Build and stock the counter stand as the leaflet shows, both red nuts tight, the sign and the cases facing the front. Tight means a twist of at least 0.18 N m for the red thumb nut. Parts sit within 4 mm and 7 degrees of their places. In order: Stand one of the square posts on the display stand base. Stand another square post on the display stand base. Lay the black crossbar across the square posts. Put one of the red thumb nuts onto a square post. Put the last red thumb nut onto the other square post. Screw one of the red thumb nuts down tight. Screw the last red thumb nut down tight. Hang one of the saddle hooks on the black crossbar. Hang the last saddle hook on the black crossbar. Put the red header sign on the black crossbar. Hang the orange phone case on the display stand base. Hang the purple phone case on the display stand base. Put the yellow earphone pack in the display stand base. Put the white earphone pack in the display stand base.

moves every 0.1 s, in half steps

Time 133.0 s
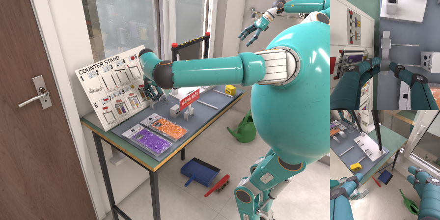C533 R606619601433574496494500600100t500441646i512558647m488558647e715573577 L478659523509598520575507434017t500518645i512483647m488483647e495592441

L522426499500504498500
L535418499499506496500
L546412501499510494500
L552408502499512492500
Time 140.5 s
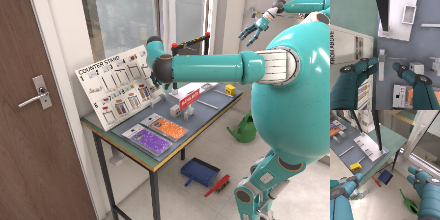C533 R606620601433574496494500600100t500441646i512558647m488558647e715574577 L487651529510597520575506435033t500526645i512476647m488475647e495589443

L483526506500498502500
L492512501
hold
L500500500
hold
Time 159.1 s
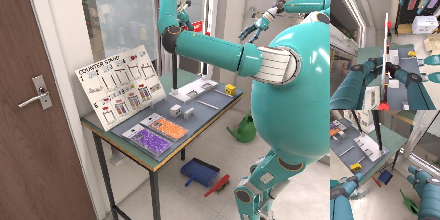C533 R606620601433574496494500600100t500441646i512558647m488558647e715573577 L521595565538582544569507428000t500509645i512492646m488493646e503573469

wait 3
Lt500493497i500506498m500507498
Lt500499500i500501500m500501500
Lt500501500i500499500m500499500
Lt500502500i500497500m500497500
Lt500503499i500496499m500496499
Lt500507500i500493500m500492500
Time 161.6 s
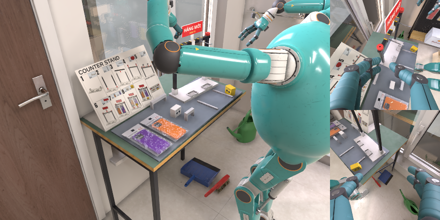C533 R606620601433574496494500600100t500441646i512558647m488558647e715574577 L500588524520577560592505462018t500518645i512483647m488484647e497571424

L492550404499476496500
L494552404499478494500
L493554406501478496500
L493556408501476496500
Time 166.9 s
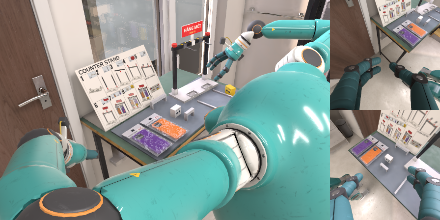C533 R545619499433574495493500600100t500441646i512558647m488558647e654574476 L435619371494574567600500508018t500518645i512483647m488484647e477549274

B495530500
B495528501
B495527501
B495525500
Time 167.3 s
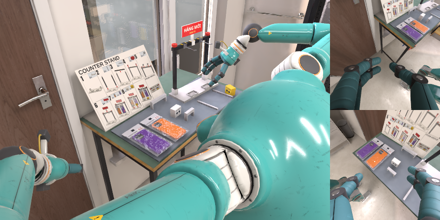C533 R538620488433574495493500600100t500441646i512558647m488558647e647574465 L429619360494574567600500508018t500518645i512483647m488484647e471549262

B496523500
B496521500
B497519500
B497516500
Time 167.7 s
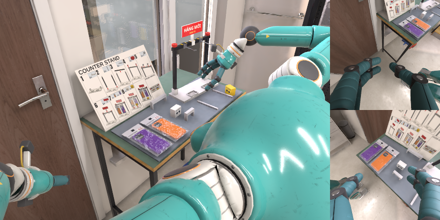C533 R533619480433574495493500600100t500441646i512558647m488558647e643574457 L424619352494574567600500508018t500518645i512483647m488484647e466549254

B497514500
B498512500
B498510500
B499507500
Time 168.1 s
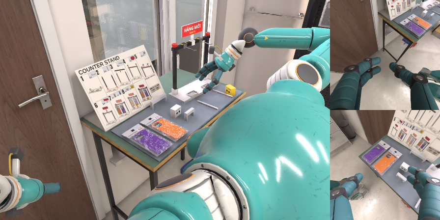C533 R530619475433574495493500600100t500441646i512558647m488558647e640574452 L421619347494574567600500508018t500518645i512483647m488484647e463549250

B499505500
hold
hold
hold
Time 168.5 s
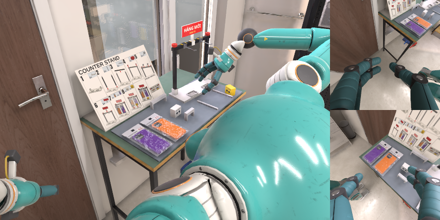C533 R530619474433574495493500600100t500441646i512558647m488558647e639574451 L420619346494574567600500508018t500518645i512483647m488484647e463549248

hold
hold
R498502500
R488510502499506494500
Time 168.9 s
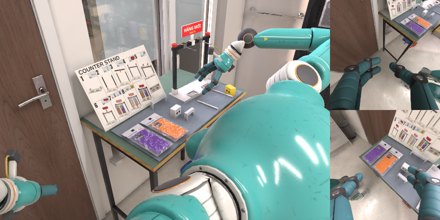C533 R530619474433574495493500600100t500441646i512558647m488558647e639573451 L421619346494574567600500508018t500518645i512483647m488484647e463549249

R475522504496512487500
R459532506494520483500
R449540507493524479500
R446544508493526477500
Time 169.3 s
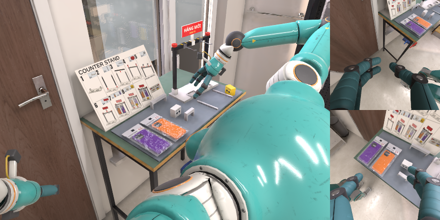C533 R523625475441581499504504600100t500441646i512558647m488558647e627564460 L421619346494574567600500508018t500518645i512483647m488484647e463549248

R446544508493526477500
R444542508491526476500
R444544508492526475500
R446544508494526475500
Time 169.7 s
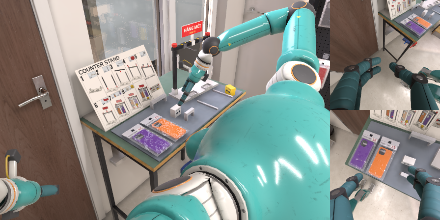C533 R511637477460591504526508596100t500441646i512558647m488558647e604555470 L421619346494574567600500508018t500518645i512483647m488484647e463549248

R446544508493526477500
R446544508491528476500
R446544508491526476500
R444544508493526477500
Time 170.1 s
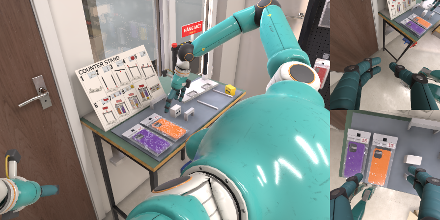C533 R499647479478597504546507588100t500441646i512558647m488558647e578554474 L421619346494574567600500508018t500518645i512483647m488484647e463549248

R444544508493526477500
R449542507493524479500
R457538506493520481500
R467528505494516485500
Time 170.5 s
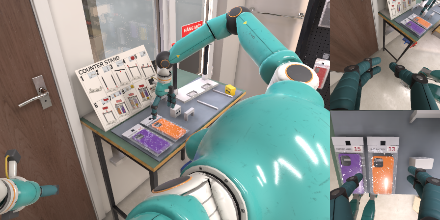C533 R490655481493600502561503579100t500441646i512558647m488558647e556560473 L420619346494574567600500508018t500518645i512483647m488484647e463549248

R477518503497510490500
R490510503
hold
hold
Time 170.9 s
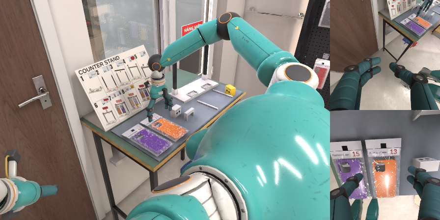C533 R486659481500600500566500575100t500441646i512558647m488558647e550563472 L420619346494574567600500508018t500518645i512483647m488484647e463549248

R500498500
hold
hold
R502524500
R502548500
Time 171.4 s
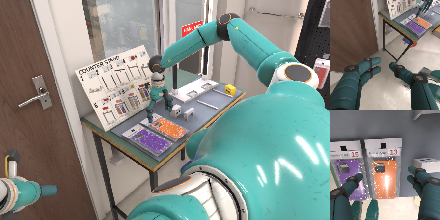C533 R486662481500600500565500576100t500441646i512558647m488558647e550564472 L421619346494574567600500508018t500518645i512483647m488484647e463549248

R502556500
R500548502
R500540500
R500530500
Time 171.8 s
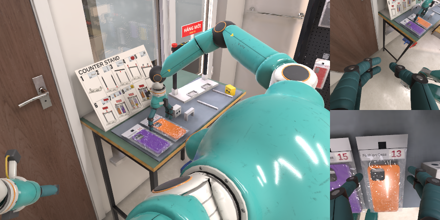C533 R486672481500600500565500576100t500441646i512558647m488558647e547570472 L421619346494574567600500508018t500518645i512483647m488484647e463549248

R500516500
hold
hold
Rt500504500i500497500m500497500
Rt500511500i500489500m500489500
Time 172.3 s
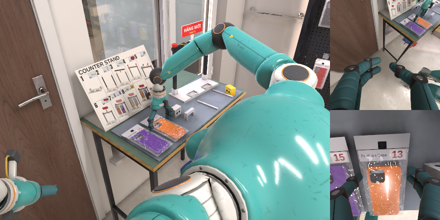C533 R486673481500600500565500576100t500441646i512558647m488558647e547571472 L421619346494574567600500508018t500518645i512483647m488484647e463549248

Ri500489500
Rt500501500i500499500m500501500
Rt500506501i500497501m500498501
Rt500513501i500493501m500494501
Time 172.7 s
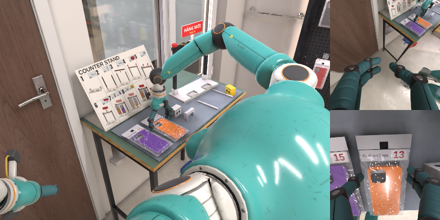C533 R486673481500600500565500576093t500445646i512555647m488555647e547571472 L421619346494574567600500508018t500518645i512483647m488484647e463549248

Rt500515501i500490501m500490501
Rt500515500i500487500m500488500
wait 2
Rt500515500
hold
Re509512505
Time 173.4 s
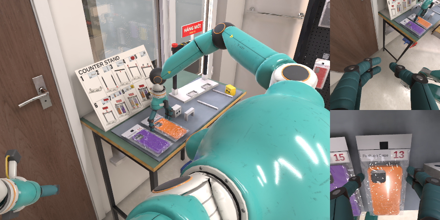C533 R486673481500600500565500576091t500446646i512554647m488553647e547571472 L421619346494574567600500508018t500518645i512483647m488484647e463549248

Re520528513
Re526538516
Re526542514
R500500502502502500500e525542512
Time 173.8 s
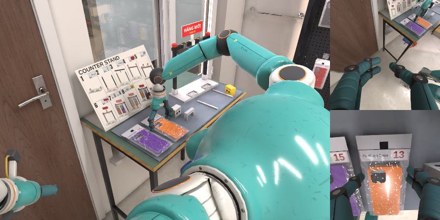C533 R486673481500600500565500576091t500446646i512554647m488553647e552579475 L421619346494574567600500508018t500518645i512483647m488484647e463549249

R500500502e523544509
Re521546507
Re520546505
Re518548503
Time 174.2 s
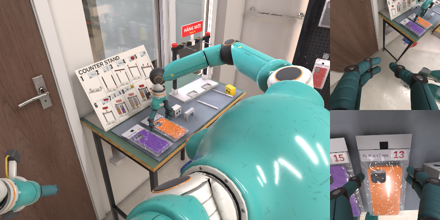C533 R486673481500600501566500575091t500446646i512554647m488554647e556588477 L421619346494574567600500508018t500518645i512483647m488484647e463549248

Re516550500
R502500500e512548498
Re511550496
Re509552493
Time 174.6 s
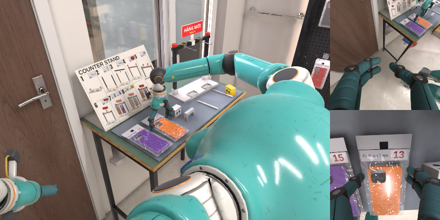C533 R486673481500600501566500575091t500446646i512554647m488553647e560599477 L421619346494574567600500508018t500518645i512483647m488484647e463549248

Re505552491
Re504552488
Re502552486
Re500552484
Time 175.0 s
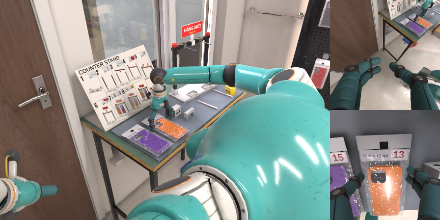C533 R486673481499600500566500575091t500446646i512554647m488553647e561611474 L421619346494574567600500508018t500518645i512483647m488484647e463549248

Re497552481
R500502500e493552477
R502502500e492550475
Re490548472
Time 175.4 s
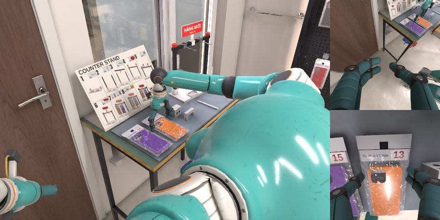C533 R486673481499600501566500575091t500446646i512554647m488553647e560622469 L421619346494574567600500508018t500518645i512483647m488484647e463549248

Re486548472
Re482546469
R500490500
R502468500
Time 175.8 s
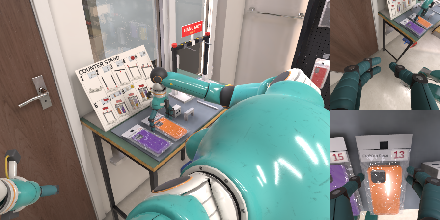C533 R486671481499600501566500575091t500446646i512554647m488553647e557630464 L420619346494574567600500508018t500518645i512483647m488484647e463549248

R509444509506500503500e517466525
R523434522513502510500e548448543
R538430534520504517500e574448545
R549430541523504522500
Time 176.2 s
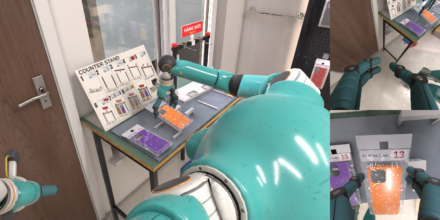C533 R492657487490599512567498574091t500446646i512554647m488553647e567621472 L421619346494574567600500508018t500518645i512483647m488484647e463549249

R552428544525504524500
R552432544525504526500
R550440546525504526500
R548448545527504524500
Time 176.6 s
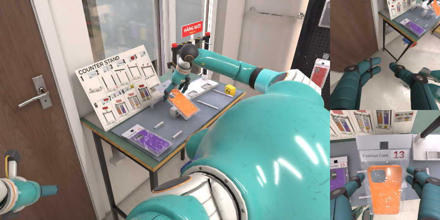C533 R503643497472591531570497571091t500446646i512554647m488553647e586616475 L421619346494574567600500508018t500518645i512483647m488484647e463549248

R546458543527502524500
R547468541525500526500e590496481
R547476541525500526500e589504473
R545482541527502526500
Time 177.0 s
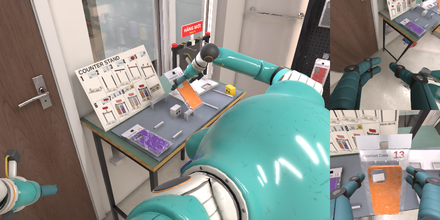C533 R512635507456576548571497570091t500446646i512554647m488553647e606614471 L421619346494574567600500508018t500518645i512483647m488484647e463549248

R543490541527500526500
R543492541527500526500
R543494541527500526500
R543494539525500526500
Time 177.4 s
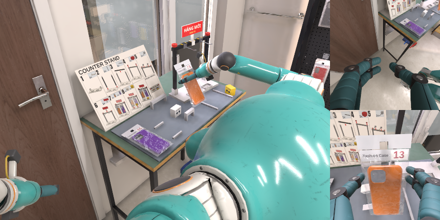C533 R520633515444559559571497570091t500446646i512554647m488553647e623618462 L421619346494574567600500508018t500518645i512483647m488484647e463549248

R545494541525502526500
R544492543527502526500
R544492543527502526500
R546492543527502526500e518556444
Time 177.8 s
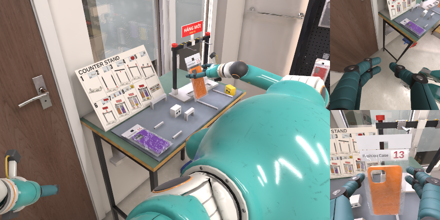C533 R531631525435531569573498569091t500446646i512554647m488553647e632626450 L421619346494574567600500508018t500518645i512483647m488484647e463549248

R546492543527502526500e508558447
R544492545527502526500e498552455
R534490545525502526500e486544470
R517494547519502521500e473536490
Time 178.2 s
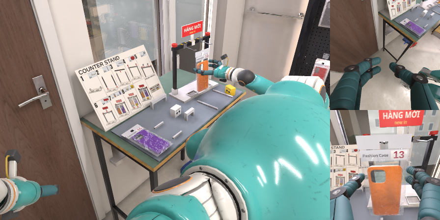C533 R539628534432508573574499568091t500446646i512554647m488553647e632637441 L421619346494574567600500508018t500518645i512483647m488484647e463549248

R498494544514502514500
R481498534
R481500521
R491500509
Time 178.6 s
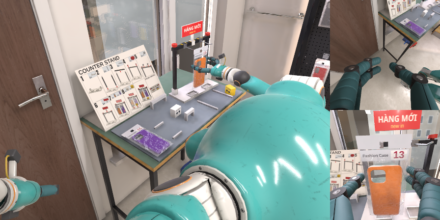C533 R536627541433499574574500567091t500446646i512554647m488553647e626640444 L420619346494574567600500508018t500518645i512483647m488484647e463549248

R498500502
hold
hold
R487498504500498500500
R476494511502494498500e487492520
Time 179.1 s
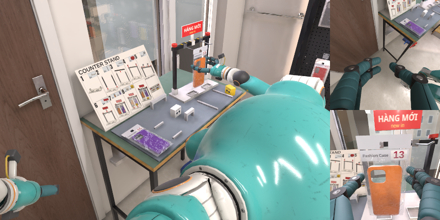C533 R535627542432500574574500568091t500446646i512554647m488553647e625639445 L421619346494574567600500508018t500518645i512483647m488484647e463549249

R471496516e479494521
R473500518500498498500e473502518
R475500519e473502516
R477506519e475502517
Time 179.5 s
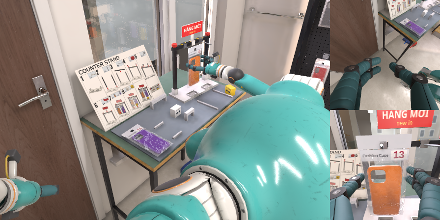C533 R529627546431500572572498569091t500446646i512554647m488553647e620639449 L421619346494574567600500508018t500518645i512483647m488484647e463549249

R479498519
R479504517
R482502516
R484502514
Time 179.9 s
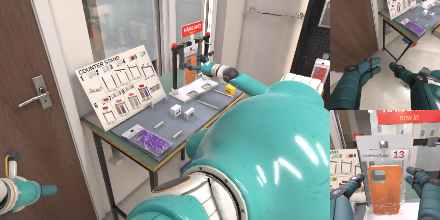C533 R525628549431500572572498569091t500446646i512554647m488553647e615639453 L421619346494574567600500508018t500518645i512483647m488484647e463549248

R491500509
hold
hold
R500506500
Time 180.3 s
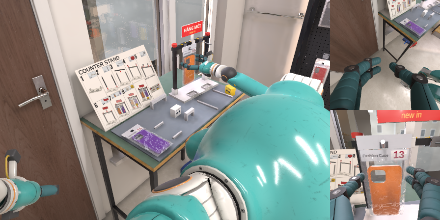C533 R524628551431500572572498569091t500446646i512554647m488553647e614638454 L421619346494574567600500508018t500518645i512483647m488484647e463549248

R500508500
R500506500500502500500
hold
R500500500
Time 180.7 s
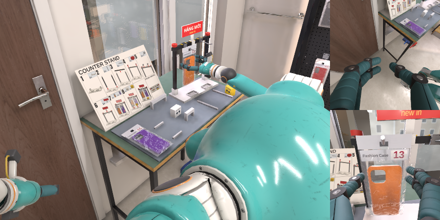C533 R524629551431500573573498568091t500446646i512554647m488553647e613640453 L421619346494574567600500508018t500518645i512483647m488484647e463549248

hold
Rt500511500i500491501m500492501
Rt500504500i500497500m500497500
Rt500499500i500501500m500501500
Rt500498500i500502500m500502500
Rt500497500i500503500m500503500
Rt500497500i500504500m500504500
Rt500497500i500503500m500503500
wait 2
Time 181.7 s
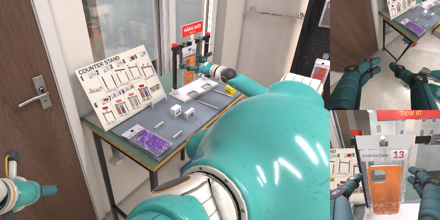C533 R524629551431500573573498568101t500441646i512559647m488558647e613640453 L421619346494574567600500508018t500518645i512483647m488484647e463549249

hold
R503500496
R519500481
R532502462498500498500
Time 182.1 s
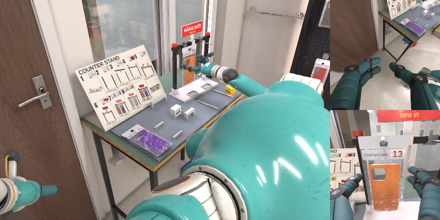C533 R526629548432500573573498568101t500440646i512559647m488558647e615640451 L420619346494574567600500508018t500518645i512483647m488484647e463549248

R527506441493498493500
R510510429488498488500
R480516426483498481500
R456518431477498474500
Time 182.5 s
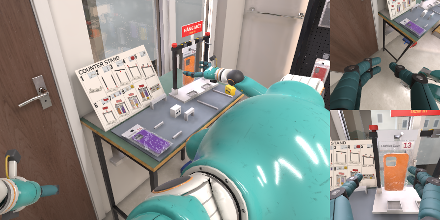C533 R527631535431512572572497569101t500440646i512559647m488558647e620644444 L421619346494574567600500508018t500518645i512483647m488484647e463549248

R443520431474498472500
R442522429472498472500
R444522429472498472500
R444522429472498472500
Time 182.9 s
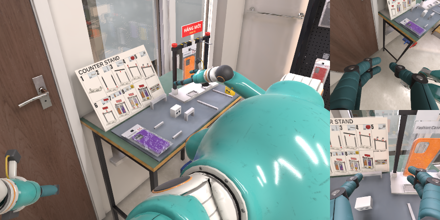C533 R513637517437543564570497571101t500440646i512559647m488558647e612644449 L421619346494574567600500508018t500518645i512483647m488484647e463549249

R443522431472498472500
R443522431472498472500e427486540
R443522431472498472500e416488536
R441522431472498472500e410486533
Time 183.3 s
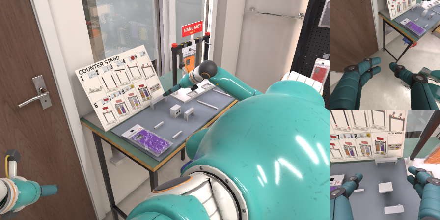C533 R501643502448567552569497573101t500440646i512559647m488558647e597641457 L421619346494574567600500508018t500518645i512483647m488484647e463549248

R441524431472496472500e412474538
R441520431474496472500e421452545
R441522431474498472500e422436547
R443520433474498472500e420434539
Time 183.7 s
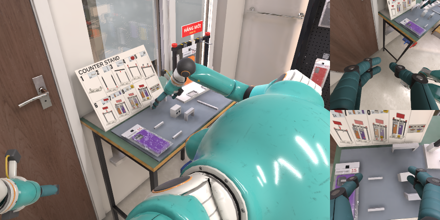C533 R489648486463586537567497574101t500440646i512559647m488558647e579632467 L421619346494574567600500508018t500518645i512483647m488484647e463549249

R441524431472498472500e415436528
R441522431472498472500e413438518
R441522431472498472500e410442509
R441524431472496474500e409446499
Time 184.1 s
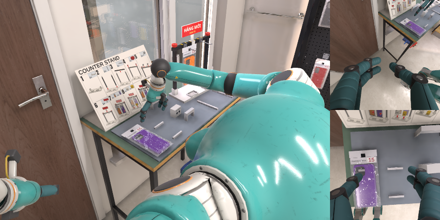C533 R478653473481596520566498576101t500440646i512559647m488558647e560619471 L420619346494574567600500508018t500518645i512483647m488484647e463549248

R445522435473498476500e413458487
R450518440475498478500e416466478
R462516454481498481500e436476479
R474510472490498488500e458484484
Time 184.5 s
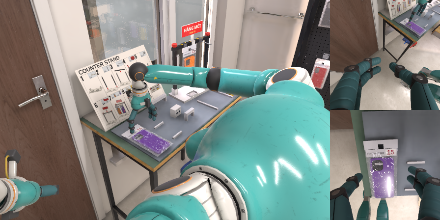C533 R468657460498600503564499577101t500440646i512559647m488558647e543611467 L420619346494574567600500508018t500518645i512483647m488484647e463549248

R488504486495500495500
R497500495
R500500500
hold
R500504500
